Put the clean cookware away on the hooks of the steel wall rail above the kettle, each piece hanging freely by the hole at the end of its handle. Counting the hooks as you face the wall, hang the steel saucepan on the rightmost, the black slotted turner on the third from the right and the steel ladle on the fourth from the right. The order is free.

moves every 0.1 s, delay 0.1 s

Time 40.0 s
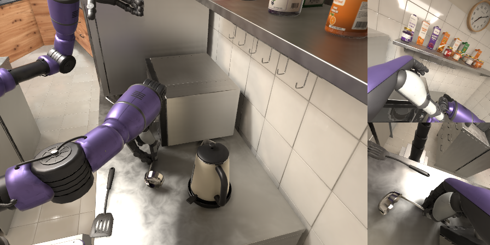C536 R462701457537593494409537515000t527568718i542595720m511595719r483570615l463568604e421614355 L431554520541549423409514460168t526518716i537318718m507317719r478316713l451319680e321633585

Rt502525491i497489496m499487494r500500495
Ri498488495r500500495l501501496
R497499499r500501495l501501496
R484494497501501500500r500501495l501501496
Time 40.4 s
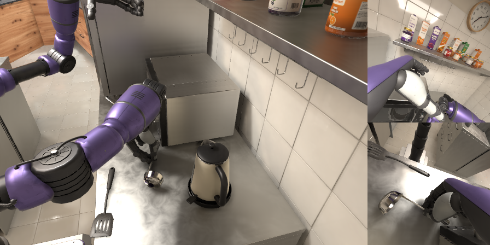C536 R462701457537593494409538515000t527570717i541594719m511593719r483570609l463570598e421614355 L431554520541549423409514460168t526518716i537318718m507317719r478316713l451319680e321633585

R472488495503502501500r500501495l501501496
R470478493507504501500i498490496r499501495l500501496
R477471490511507503500
R483468489513508505500r499501496l500501496
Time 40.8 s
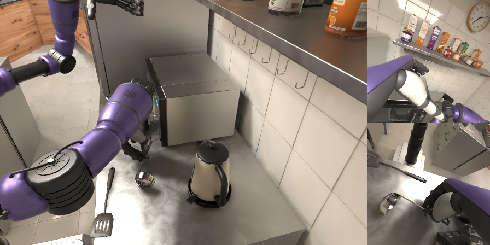C536 R452695456538592498410538522000t527570717i542593719m511593719r483571603l463571593e425611345 L431554520541549423409514460168t526518716i537318718m507317719r478316713l451319680e321634585

R486468489514508506500
R488468489514509506500r500502497l500501497
R489468490513509505500
R493468491513509505500m499491496r499503499l500501499
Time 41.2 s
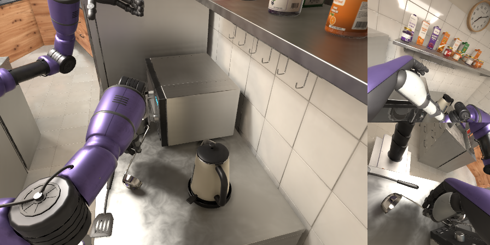C536 R446682452535593513413527541000t527571717i542592718m511591718r483572599l462572589e431608321 L431554520541549423409514460168t526518716i537318718m507317719r478316713l451319680e321634585

R497469492513508505500i497492497m499492496r499503499
R500470491514508505500
R500470492514508505500
R501469492514509504500i498491497m500492496
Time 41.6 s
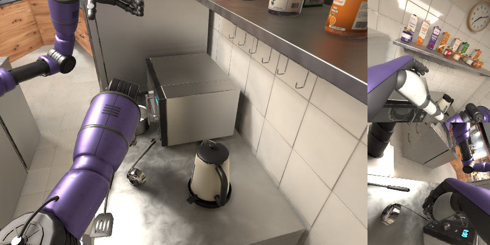C536 R444668450533590527419513557000t527575716i540591718m510589717r482575598l461573589e432609302 L431554520541549423409514460168t526518716i537318718m507317719r478316713l451319680e321634585

R501469493513509504500
R506469495513508503500t502519493
R511468497513508503500t501513496i499494498m500494498r500502497l500502498
R515467499513508503500t500506498i500498499m500498499r500502496l499501497
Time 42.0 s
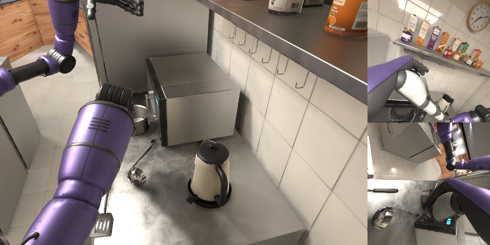C536 R446655448534585540427497568000t527575716i541591718m511589717r482575598l461573589e431611286 L431554520541549423409514460168t526518716i537318718m507317719r478316713l451319680e321634585

R516467501512507503500t500499500i501501501m500501501r500502496l499501497
R517467501512507502500t500497500i501502501m499502501r501500500l500499501
R517468501512508502500r501498505l502498505
R516468500512508502500t499498500r500497507l502497507
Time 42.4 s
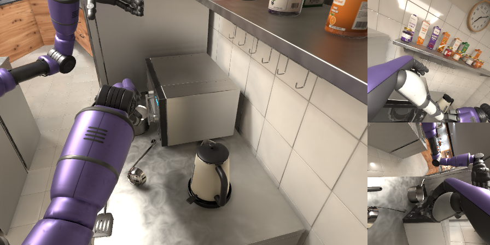C536 R454640449536579550436482575000t527573716i542593719m510591718r483576595l460574586e430613277 L431554520541549423409514460168t526518716i537318718m507317719r478316713l451319680e321633585

R515470500512507501500t500503499i499498499m500499499r500497508l502497507
R509481500508504500500t501513496i498493497m500494497
Rt502522492i497489496m500490495r500500501l501500500
Rt502518494i498492497m500491496r500501495l500501496
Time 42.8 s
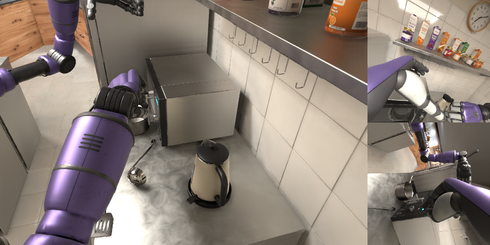C536 R460630450538573557443470577000t527574716i541592719m510590718r483573604l462571594e429614272 L431554520541549423409514460168t526518716i537318718m507317719r478316713l451319680e321633585

Rt501510496i499495498m500495498r500501495
Rt500502499i500499500m500499500r500501496l500501496
Rt499496501i501502501m500502501r499501496l500502497
R499498500t499496501r499501499l500501500
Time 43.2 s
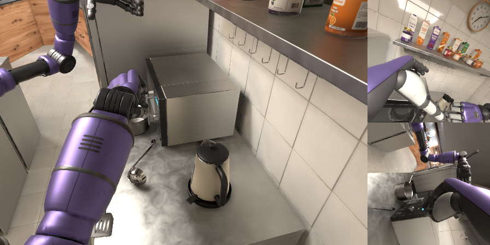C536 R460630450539572557443470576000t527574715i541592719m511590718r483574599l461572589e429615271 L431554520541549423409514460168t526518716i537318718m507317719r478316713l451319680e321633585

R498498500r500500503l501499503
Rr500499506l501498505
Rt501509497i499496498m499496498r501498506l501498505
Rt502518494i497491496m499492496r500499502l501499502
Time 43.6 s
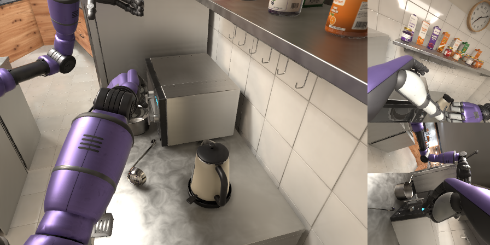C536 R459630450539572557443470576000t526571716i542593719m511591719r483574602l461571592e429615271 L431554520541549423409514460168t526518716i537318718m507317719r478316713l451319680e321633585

Rt502522492i497490496m499490495r500501498l500501499
R497505500497498501500t502516494i498493497m500493496r500501498l500501499
R493517501491494502500t501502498i500502499m500503499r500499503l500500503
R490525503487490503500t499487501i501511501m500512501r500499507l501497509
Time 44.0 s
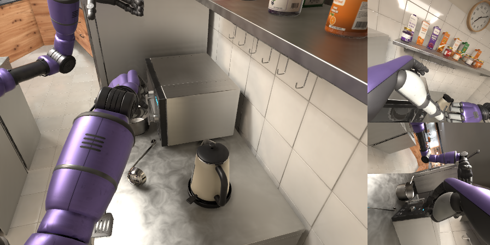C536 R459632450537574556441472576000t527576715i541591718m510590718r483574602l461572593e429615272 L431554519541549423409514460168t526518716i537318718m507317719r478316713l451319680e321633585

R489528504485489503500t499481502i502516502m500513501r500498506l501497509
R489528503485489503500t499483503i501512502m501513502r499499503l501499506
R488528503485490504500r499499503l501500503
R488528503485490504500i499500500r499500504l501500502
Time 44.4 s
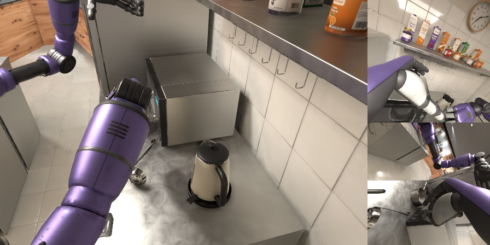C536 R454645450524586545429484569021t526558717i543607720m510605719r483572609l462569602e432615285 L431554520541549423409514460168t526518716i537318718m507317719r478316713l451319680e321633585

R489528504485490503500
R489529505484490502500t500501500r500500504l501500501
R488530505484490502500m500499500r500499503
R491533507485490503500
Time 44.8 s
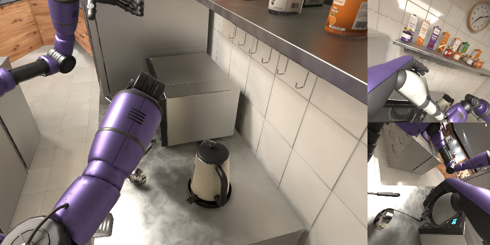C536 R449658451513595528419494558023t526557717i542606720m511607719r483571614l463569604e433613303 L431554520541549423409514460168t526518716i537318718m507317719r478316713l451319680e321633585

R496540510485490503500r500499501
R500544513485491502500
R503543514487492501500
R503537513489494500500
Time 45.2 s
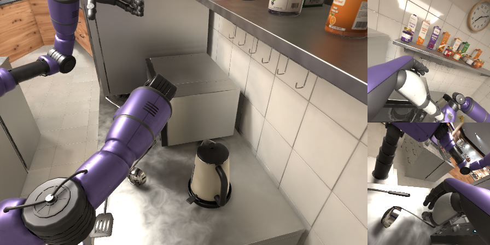C536 R448676454503599510410499545022t526558717i542606720m511606719r483570615l463569604e430615327 L431554520541549423409513460168t526518716i537318718m507317719r478316713l451319680e321633585

R502531510491495498500
R500522507494497497500
R499509503497499497500i500499500
hold
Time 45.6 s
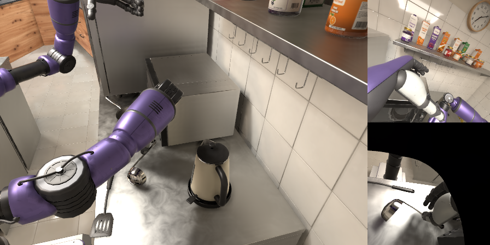C536 R449688458501600499407501538022t526558717i542606720m511606719r483570615l463569604e424619348 L431554520541549423409514460168t526518716i537318718m507317719r478316713l451319680e321633585

hold
hold
hold
hold
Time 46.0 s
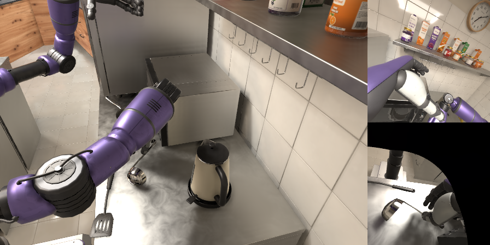C536 R449688457503600498408503538021t526558717i542605720m511606719r483570615l463569604e424619348 L431554520541549423409514460168t526518716i537318718m507317719r478316713l451319680e321633585

hold
hold
hold
R499507499
R499514499
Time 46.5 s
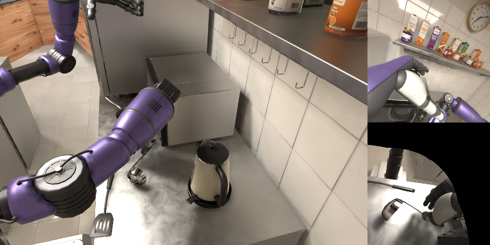C536 R449688457503600499408503538021t526558717i542605720m511606719r483570615l463569604e424619348 L431554520541549423409514460168t526518716i537318718m507317719r478316713l451319680e321633585

R499517499
R499514499
R498511499
R498509499
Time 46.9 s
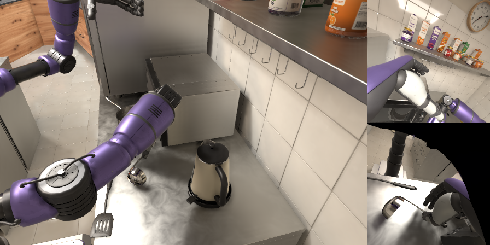C536 R449694457503600498408503538021t526558717i542605720m511606719r483570615l463569604e425622348 L431554520541549423409514460168t526518716i537318718m507317719r478316713l451319680e321633585

R499508499
R499506499
R499503499
hold
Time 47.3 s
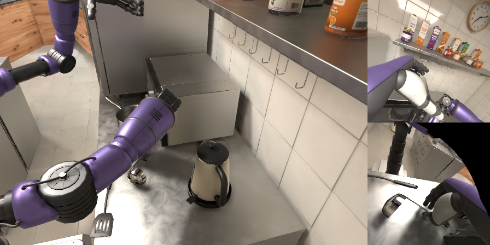C536 R450698457503600498408503538021t526558717i542605720m511606719r483570615l463569604e425624348 L431554520541549423409514460168t526518716i537318718m507317719r478316713l451319680e321633585

R498499499
hold
Rt501503501i500494500m500496500
Rt501504501m500495500
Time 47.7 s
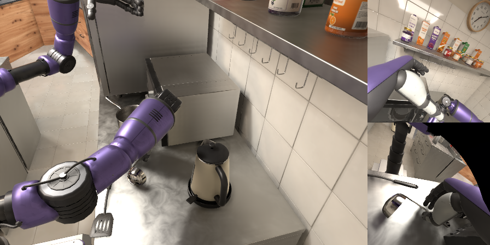C536 R450699457503600499408503538021t526558717i542605720m511606719r483570615l463569604e425624348 L431554520541549423409514460168t526518716i537318718m507317719r478316713l451319680e321633585

Rt501504500i500493499m500495500
Rt500506500i500493500m500495500
Rt500506500i500494500m500495500
Ri500494500m500495500
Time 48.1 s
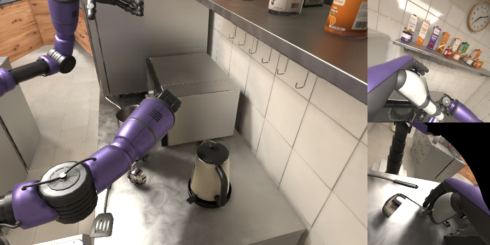C536 R450699457503600499408503538009t526563718i542597720m511600719r483570615l463569604e425624348 L431554520541549423409514460168t526518716i537318718m507317719r478316713l451319680e321633585

Rt500506500m500495500
Rt500502499m500499499
Rt501511497i498494498m500497498r500500498l500500498
Rt502520493i497489496m499493496r500500495l501500495
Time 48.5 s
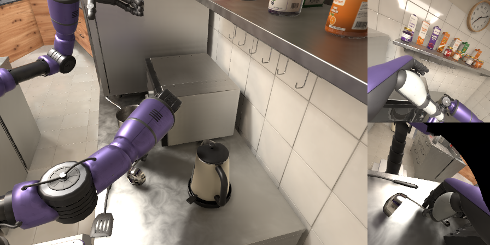C536 R450699457503600499408503538001t526567719i542594720m511595720r483570615l463569604e425624348 L431554520541549423409514460168t526518716i537318718m507317719r478316713l451319680e321633585

Rt503526490i496486494m499489495r500500495l501501495
Rr500500495l502501496
Rt503526491i496486495m499489495r500501495l501501496
Ri497486495r500501495l501501496
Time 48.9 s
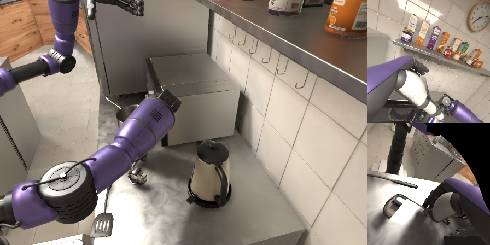C536 R450699457503600499408503538000t526569717i541592720m511594718r483570610l463569599e425624348 L431554520541549423409514460168t526518716i537318718m507317719r478316713l451319680e321633585

Rr500501495l500501496
Rm500489495r499501495l500501496
hold
Rr499501496l500501496
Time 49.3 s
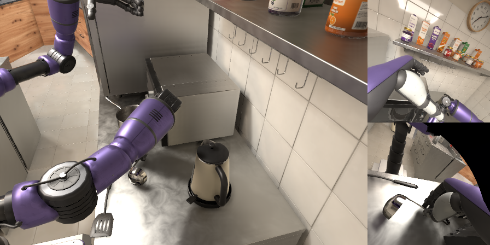C536 R450699457503600499408503538000t526569718i542592720m510594719r483571604l463571594e425624348 L431554520541549423409514460168t526518716i537318718m507317719r478316713l451319680e321633585

hold
Rr500502497l500501497
hold
R498498498501500500500r500503499l500501499
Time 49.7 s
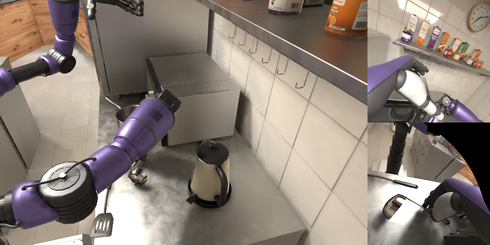C536 R450699457503600499408503538000t526569718i542592720m511594719r483572599l462572590e425624348 L431554520541549423409514460168t526518716i537318718m507317719r478316713l451319680e321633585

R499493495506500499500
R499487491512501499500r499502499
R499483488515501499500
R499482487517501500500
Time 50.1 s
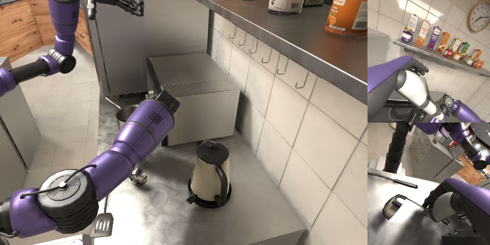C536 R449696456505600506408502539000t526569718i542592720m511594719r483575598l461573589e428625338 L431554520541549423409514460168t526518716i537318718m507317719r478316713l451319680e321634585

R499483487516500501500
R500484486516500501500
R500484486515500501500
R499486485515500501500
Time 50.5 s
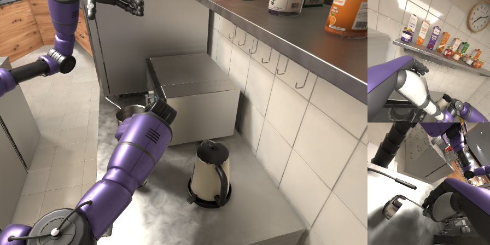C536 R450689453508595530408496540000t526569718i542592720m511594719r482575598l461573589e433629314 L431554520541549423409514460168t526518716i537318718m507317719r478316713l451319680e321634585

R498486485515500501500
R499487483515500501500
R499487483515500501500
R499489482515500500500
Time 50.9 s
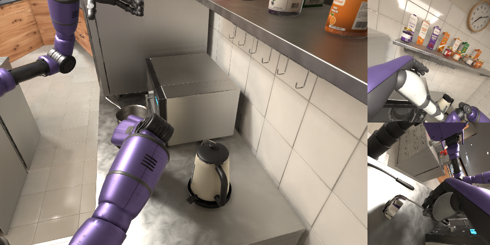C536 R449683448510586550409488539000t526569718i542592720m511594719r482575598l461573589e432638294 L431554520541549423409514460168t526518716i537318718m507317719r478316713l451319680e321634585

R498490482515499500500
R498490481515499500500
R499491481514500500500
R499492481514500500500
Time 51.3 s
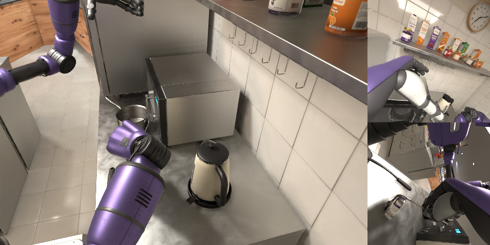C536 R449678442512574567409482536000t526569718i542592720m511594719r482575598l461573589e428649276 L431554520541549423409514460168t526518716i537318718m507317719r478316713l451319680e321634585

R498493481515499500500
R497494480515499500500
R498494480515500500500
R498494480514500499500
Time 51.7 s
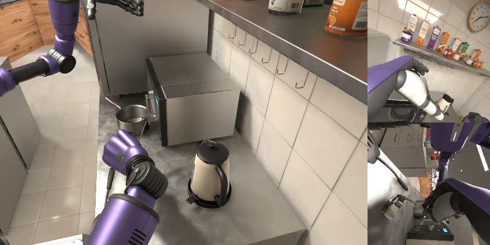C536 R449673435514557581409476532000t526569718i542592720m511594719r482575598l461573589e421662262 L431554520541549423409514460168t526518716i537318718m507317719r478316713l451319680e321633585

R499488484512500499500
R500480490510500500500
R503471500506501500500
R505465509502503500500
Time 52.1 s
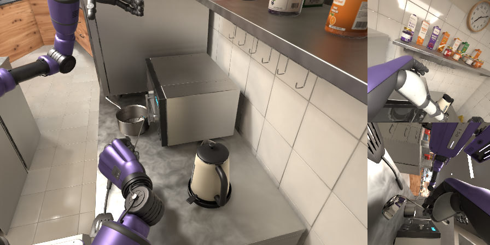C536 R449666427516537591409471528000t526569718i542592720m511593719r482575598l461573589e413672254 L431554520541549423409514460168t526518716i537318718m507317719r478316713l451319680e321633585

R508464517501507499500
R511467520501510499500
R512469521502512499500
R512468520503512498500
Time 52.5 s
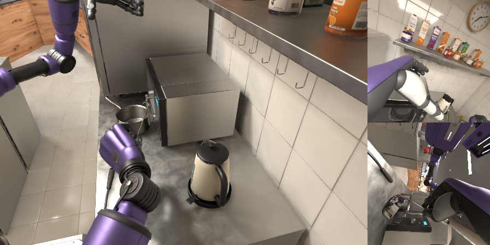C536 R453652434524535590411470535000t526569718i542592720m511593719r482575598l461573589e417666256 L431554520541549423409514460168t526518716i537318718m507317719r478316713l451319680e321633585

R511468521503512498500
R510470519503511498500t504525491i496485494m499490496
R506480511503507498500
hold
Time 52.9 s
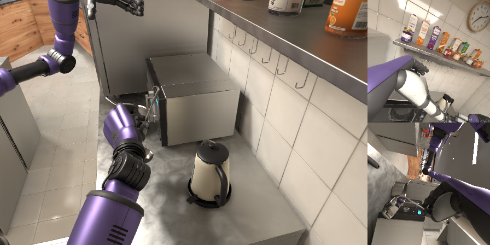C536 R459641442538534586418470548000t526569718i542592720m511593719r482575598l461573589e421656258 L431554520541549423409514460168t526518716i537318718m507317719r478316713l451319680e321633585

R499498498
hold
hold
hold
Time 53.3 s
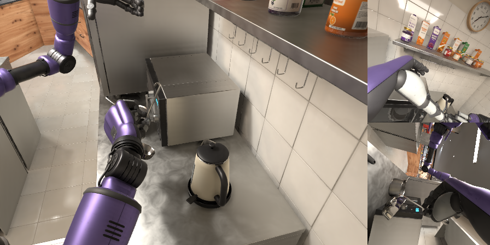C536 R461638443542531585419470551000t526569718i542592720m511593719r482575598l461573589e421655258 L431554519541549423409514460168t526518716i537318718m507317719r478316713l451319680e321633585

R499500500
R499500501
hold
hold
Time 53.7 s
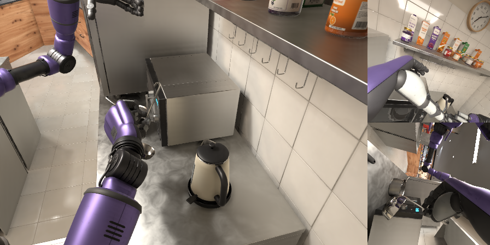C536 R461638444542531585419470551000t526569718i542592720m511593719r482575598l461573589e421656258 L431554520541549423409514460168t526518716i537318718m507317719r478316713l451319680e321633585

hold
hold
R510487509500506500500
R522475518501512499500
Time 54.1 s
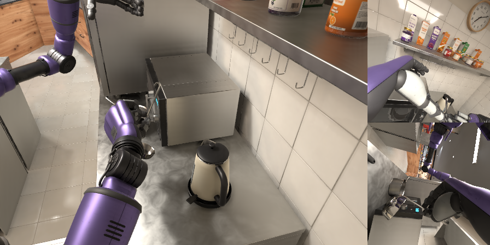C536 R462638444543531585420470552000t526569718i542592720m511593719r482575598l461573589e421656259 L431554520541549423409514460168t526518716i537318718m507317719r478316713l451319680e321633585

R526468522501514499500
R524470520500514498500e512465521
R521472517501512498500e509479522
R517475515501510498500e508485522
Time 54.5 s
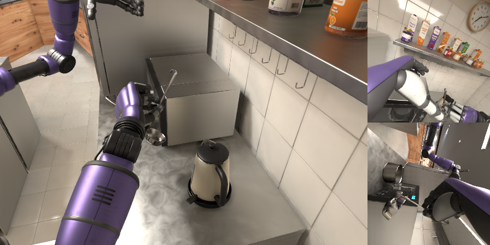C536 R475626454559530575432470567000t526569718i542592720m511593719r482575598l461573589e426638263 L431554520541549423409514460168t526518716i537318718m507317719r478316713l451319680e321633585

R515480514501510498500e507485520
R515481516501509498500e507493524
R518481516502509497500e507515531
R522484516502510497500
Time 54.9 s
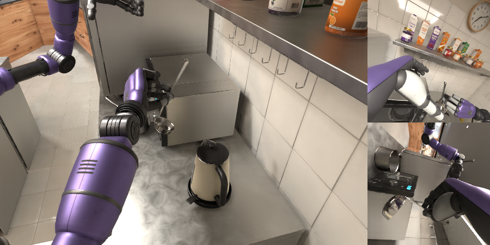C536 R483619459569529567440470574000t526569718i542592720m511593719r482575598l461573589e429628270 L431554520541549423409514460168t526518716i537318718m507317719r478316713l451319680e320633585

R529486519502511497500
R535487521503510497500e505519543
R537492522503509496500e504514542
R539496520502509496500e502513541
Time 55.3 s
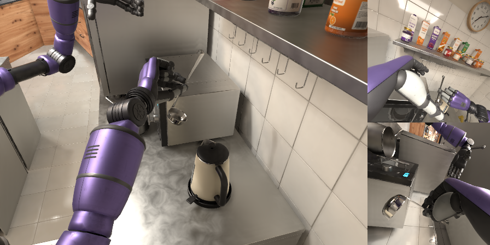C536 R499612468579527555452471583000t526569718i542592720m511593719r482575598l461573589e431636286 L431554520541549423409514460168t526518716i537318718m507317719r478316713l451319680e320633585

R539498519502508496500e501512542
R539498519503508496500e500509542
R539499520503508495500e499507543
R539498520502508495500
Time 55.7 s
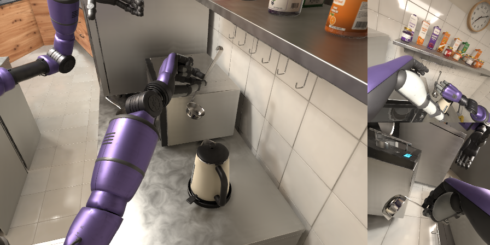C536 R518612476586523546461471587000t526569718i542592720m511593719r482575598l461573589e432638302 L431554520541549423409514460168t526518716i537318718m507317719r478316713l451319680e320633585

R537499518502507496500
R533499517502506496500e495503543
R526499513502506496500e495500537
R518498509e495500530
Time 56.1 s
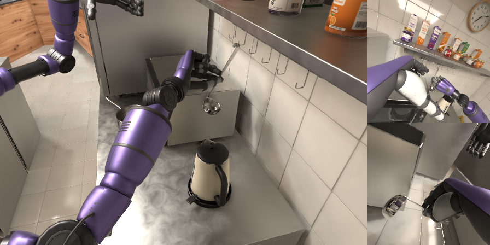C536 R535612484590520538468471590000t526569718i542592720m511593719r482575598l461573589e431638319 L431554520541549423409514460168t526518716i537318718m507317719r478316713l451319680e320633585

R511498506501503497500e495501524
R508499504501503498500e496498520
R507499505501502498500
R506500505
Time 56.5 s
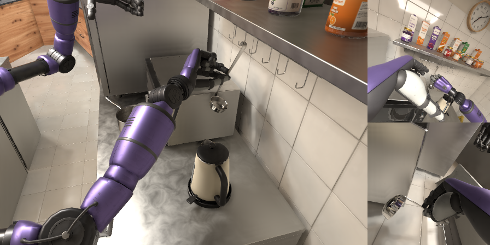C536 R542611487592518534472470591000t526569718i542592720m511593719r482575598l461573589e430638327 L431554520541549423409514460168t526518716i537318718m507317719r478316713l451319680e320633585

R502500502500501499500t505525491
hold
hold
hold
